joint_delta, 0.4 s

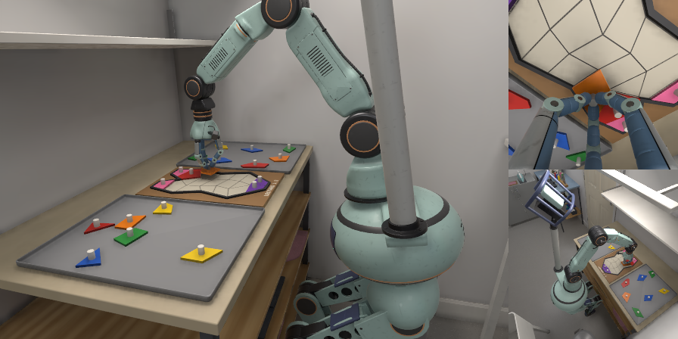R joints 9 18 102 1 50 -25, 456 -80 56, -2 -2 -100, 96 26 -2, 8, tips 0 -12 146, 10 6 146, -11 7 146. Torso joints 154. Base. Camera -13 917 404, 28 -90 -33, -96 -28 -4

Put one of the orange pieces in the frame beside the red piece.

R499506501497494498492t500515492i482490488m519488488 B500500500
